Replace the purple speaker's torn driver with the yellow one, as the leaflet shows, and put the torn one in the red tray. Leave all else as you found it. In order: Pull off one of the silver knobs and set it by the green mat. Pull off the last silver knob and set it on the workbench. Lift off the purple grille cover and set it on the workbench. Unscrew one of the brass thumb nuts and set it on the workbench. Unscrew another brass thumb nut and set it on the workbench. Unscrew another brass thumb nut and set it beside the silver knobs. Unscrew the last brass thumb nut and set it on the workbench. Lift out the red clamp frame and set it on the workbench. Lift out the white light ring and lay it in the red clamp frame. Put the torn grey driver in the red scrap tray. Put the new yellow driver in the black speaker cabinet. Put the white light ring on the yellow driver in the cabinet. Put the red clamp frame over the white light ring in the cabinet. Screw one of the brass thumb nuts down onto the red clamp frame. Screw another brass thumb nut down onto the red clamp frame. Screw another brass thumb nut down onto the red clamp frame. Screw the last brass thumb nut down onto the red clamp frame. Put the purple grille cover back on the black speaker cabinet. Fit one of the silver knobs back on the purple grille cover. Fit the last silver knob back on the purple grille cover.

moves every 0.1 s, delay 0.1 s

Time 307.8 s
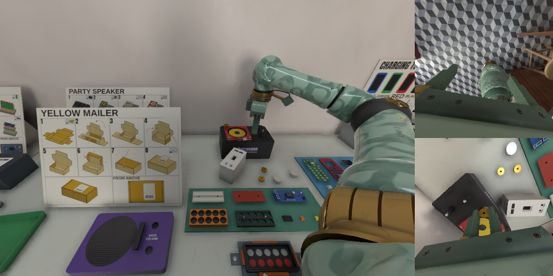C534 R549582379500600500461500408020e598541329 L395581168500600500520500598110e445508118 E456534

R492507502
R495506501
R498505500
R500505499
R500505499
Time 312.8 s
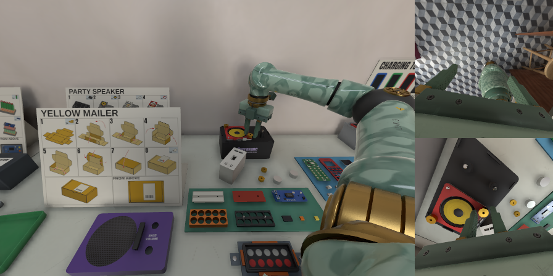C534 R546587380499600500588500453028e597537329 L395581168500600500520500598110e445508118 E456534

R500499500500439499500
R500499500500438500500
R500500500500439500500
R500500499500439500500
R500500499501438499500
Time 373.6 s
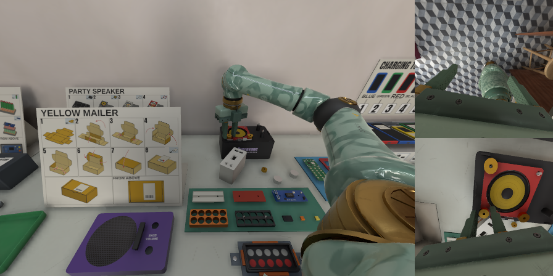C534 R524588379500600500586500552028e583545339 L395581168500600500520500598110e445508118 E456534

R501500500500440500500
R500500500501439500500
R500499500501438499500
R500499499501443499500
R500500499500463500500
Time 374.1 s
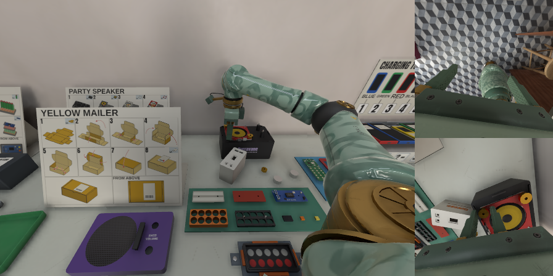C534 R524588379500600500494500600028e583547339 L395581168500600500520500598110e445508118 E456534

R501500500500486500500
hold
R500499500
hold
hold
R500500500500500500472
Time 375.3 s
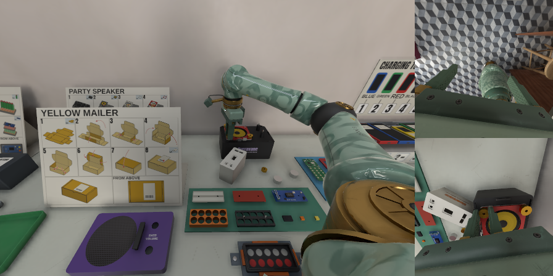C534 R524588379500600500492500600020e583547339 L395581168500600500520500598110e445508118 E456534

R500500500500543500500
R500500500500544501500
R500500500500544501500
R501500500500544501500
R500500500500544501500
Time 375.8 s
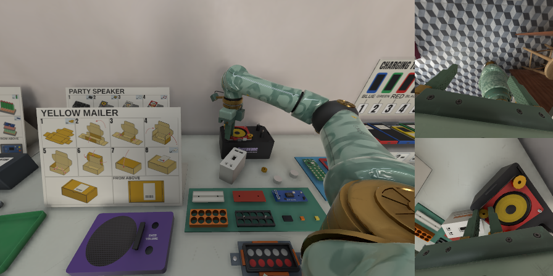C534 R524588380500600501565499576020e583546339 L395581168500600500520500598110e445508118 E456534

R500500500499543501500
R500500500499541501500
R500500500500531500500
R500500500500515500500
hold
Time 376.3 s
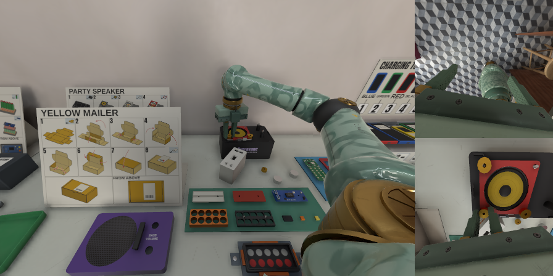C534 R524588379501600500598499519020e583545339 L395581168500600500520500598110e445508118 E456534

hold
R501500500500487500510
R501500500500472500509e500498500
R500500500500456500500
R500499499500445500500
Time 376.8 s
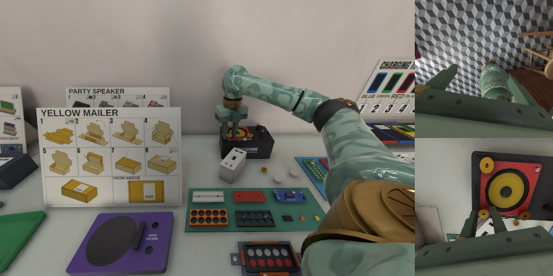C534 R524588380500600500590500543029e583545339 L395581168499600500520500598110e445509118 E456534

R500499499501440500500
R500499500501439500500
R501499500500439499500
R501500500500443499500
R500500500500463500500
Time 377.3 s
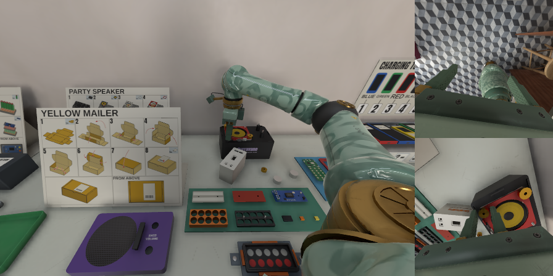C534 R524588379500600500504500600029e582547339 L395581168500600500520500598110e445509118 E456534

R500500500500486500500
hold
hold
R500499499501500500472
hold
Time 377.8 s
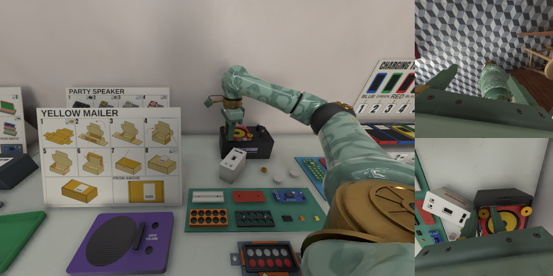C534 R524588380500600500481500598026e582548339 L395581168500600500520500598110e445509118 E456534

hold
hold
R500499500500503500500
R500499500500516500500
R500499500500530501500
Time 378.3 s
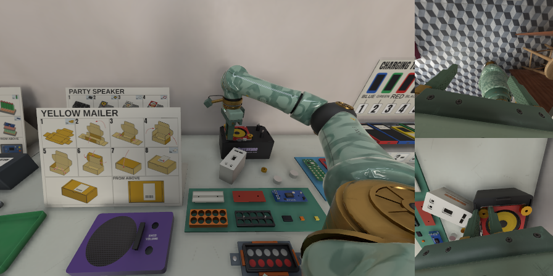C534 R524588380501600501490500600020e582547339 L395581168500600500520500598110e445509118 E456534

R500499500500537501500
R500499500500535501500
R500499500499522500500
R500499500499509500500
hold
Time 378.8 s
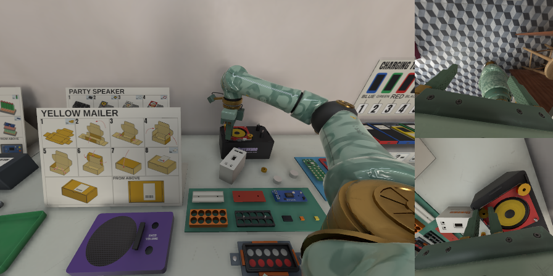C534 R524588380501600500536500593020e582547339 L395581168500600500520500598110e445509118 E456534

hold
R500499500500512501500
R500499500500524501500
R500499500500529501500
R500499500500529501500
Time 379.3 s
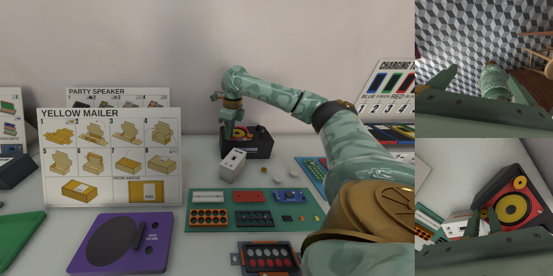C534 R524588380500600500560500580020e583546339 L395581168500600500520500598110e445509118 E456534

R500499500500530500500
R500499500500528500500
R500499500500518500500
hold
hold
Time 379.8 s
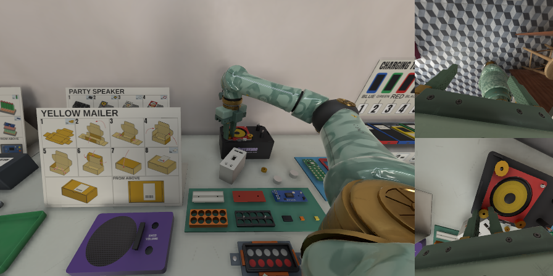C534 R524588379501600500584500554020e583546339 L395581168500600500520500598110e445509118 E456534

hold
R500499500500501500510
R501499500500501500508
hold
hold
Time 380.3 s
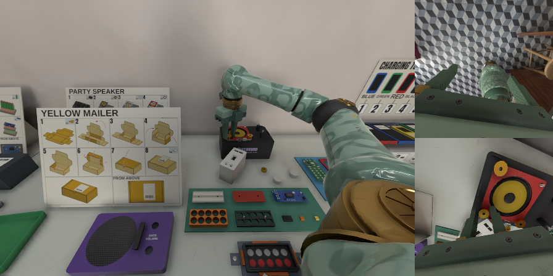C534 R524588380501600500585500553028e583545339 L395581168500600500520500598110e445509118 E456534

R500498499
R500493499
R501487498500499500500
R504482497500497500500
R515484490500489500500
R529493480500477500500
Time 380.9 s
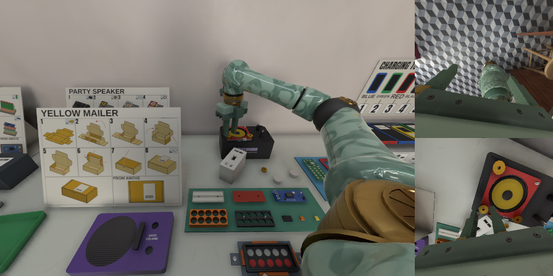C534 R525582378500600500583500556028e585544338 L395581168500600500520500598110e445509118 E456534

R540502472500468500506
R544508469500464500500
R544515470500465499500
R541522472500467499500e539501464
R535530476499472500500
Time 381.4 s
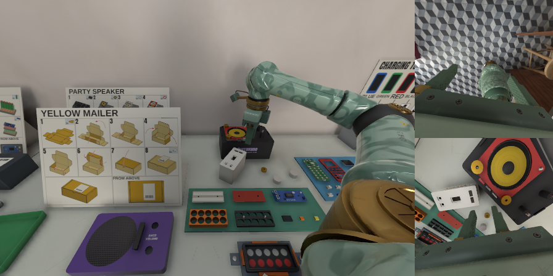C534 R546586364500600501539499592034e606544321 L395581168500600500520500598110e445509118 E456534

R527538481499478500500
R519539486499484500500
R512533491500490500500
R507522495500495500500
R503510498500498500500
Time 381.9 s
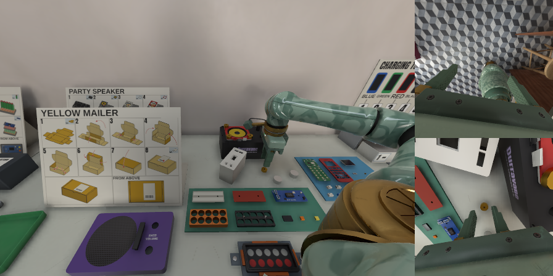C534 R557604356500600500509500600034e614545311 L395581168500600500520500598110e445508118 E456534

hold
hold
R501505501
R501512502
R501514502
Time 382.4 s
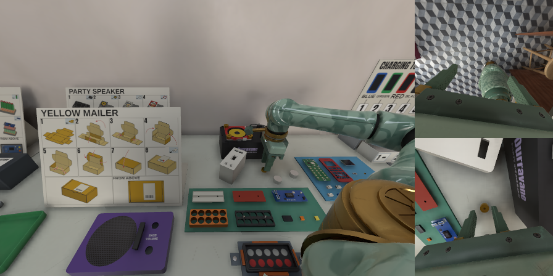C534 R557608357500600500508500600034e614545311 L395581168500600500520500598110e445509118 E456534

R501512501e498505502
hold
R500502500
hold
hold
hold
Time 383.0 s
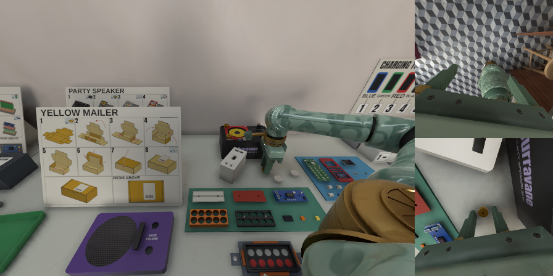C534 R558611357500600500508500600034e614546311 L395580167499600500520500598110e445508118 E456534

R500499499500500500466
hold
hold
R500500500
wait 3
R500495500
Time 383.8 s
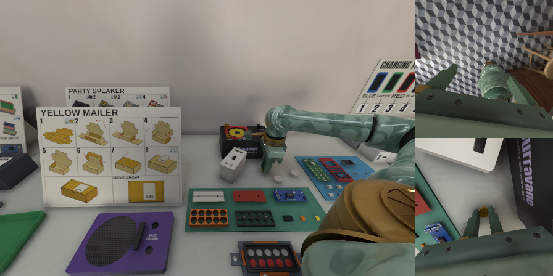C534 R558611357500600500508500600021e614546311 L395580167500600500520500598110e445508118 E456534

R500488500500499500500
R500479502500498500500
R498472506500496500500
R496464512500493500500
R494459518500489499500
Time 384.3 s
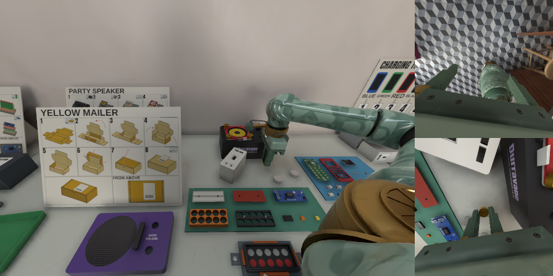C534 R557599359500600500502500600021e613545313 L395580167500600500520500598110e445508118 E456534

R492457523500486499500
R491459526500484500500
R490464531500481500500
R488471536500477500500
R486483542500474499500
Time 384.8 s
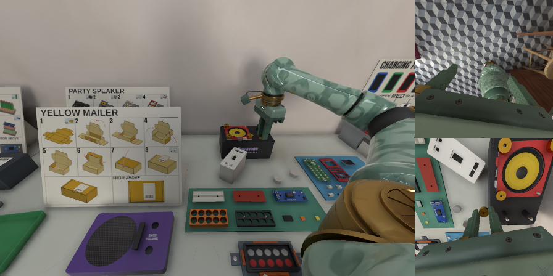C534 R552579374500600499470501595021e602544326 L395580167499600500520500598110e445508118 E456534

R485496545501472499500e466498528
R485504545502472500500e466497524
R486507542502474500500e467498520
R489509533502479500500
R492508524502485500500
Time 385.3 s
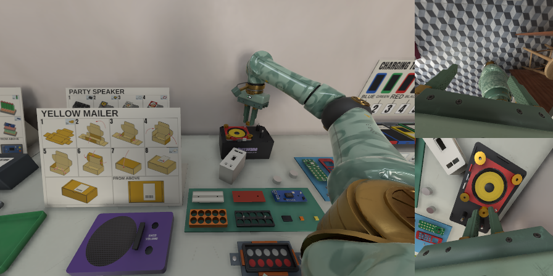C534 R544581396500600499430501572021e584544338 L395581168500600500520500598110e445509118 E456534

R496505513501492500500
R499502505
hold
hold
R503503503
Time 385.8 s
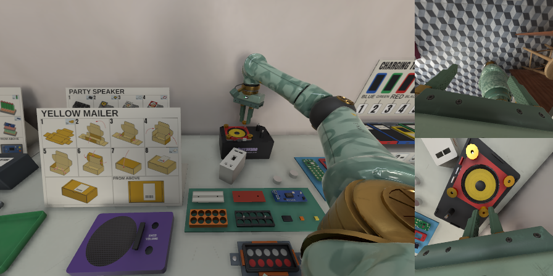C534 R543582399500600500425500567021e581544340 L395581168500600500520500598110e445509118 E456534

R506505506
R505506506
R503506504501500500500
R502505501
R501505500
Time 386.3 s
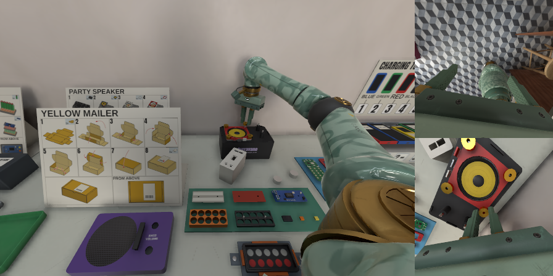C534 R545585402500600500425500567021e581545340 L395581168500600500520500598110e445509118 E456534

R500505500
R500504500500504500500
R501503500500522500500
R501502500500542500500
R501502500500553500500
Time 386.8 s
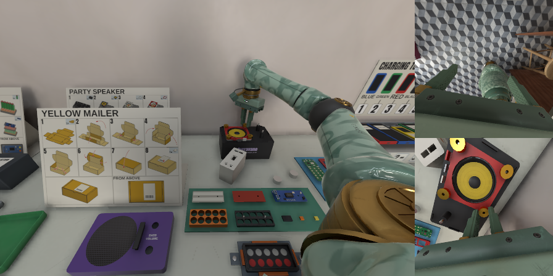C534 R545587402500600500449500586021e581545340 L395581168500600500520500598110e445509118 E456534

R500502501500552500500
R500500501500534500500
R500498501500513500500
hold
hold
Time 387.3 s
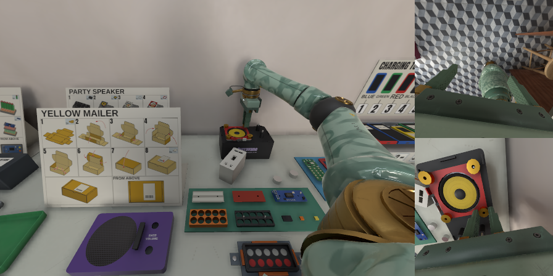C534 R545587402501600500496500600021e581545340 L395581168500600500520500598110e445509118 E456534

R501499501500504500500
R501500501500512500500
R500500501500530501500
R500500501500548501500
R500500501500558501500
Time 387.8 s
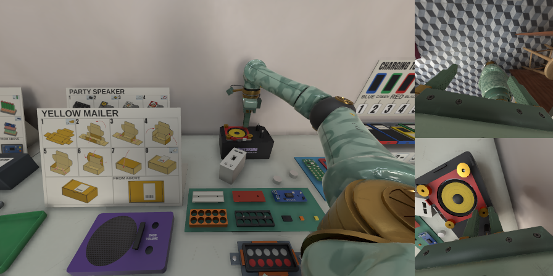C534 R545587402500600500535499594021e581544340 L395581168499600500520500598110e445509118 E456534

R500500501499560500500
R500500501499560501500
R500500501500561501500e501493500
R500500501500561501500
R501500501500560501500
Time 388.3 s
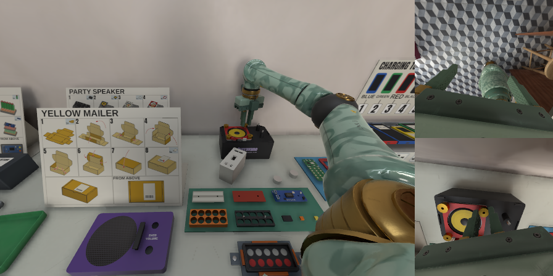C534 R545586401501600500599499513021e581542339 L395581168500600500520500598110e445509118 E456534

R501500501500560501500
R501500501500560501500
R501500501500560500500
R501500501500560500500
R501500501500561500500
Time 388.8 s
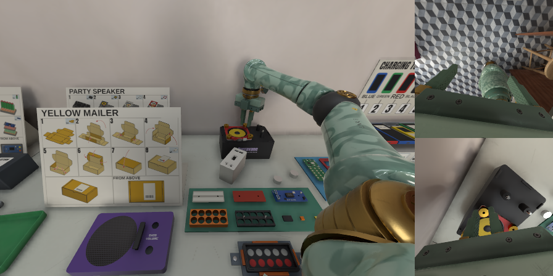C534 R545586401500600500558500419021e582541339 L395581168500600500520500598110e445509118 E456534

R501500501500557500500
R501500501500536500500
R501500501500514500500
hold
hold
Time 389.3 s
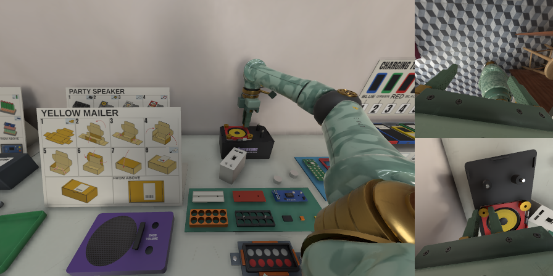C534 R545586402500600500508500400021e581540339 L395581168500600500520500598110e445509118 E456534

R500500500
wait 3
R501500500500496500510
R501500500500489500507
R501500500501472500500
R500499500501454500500
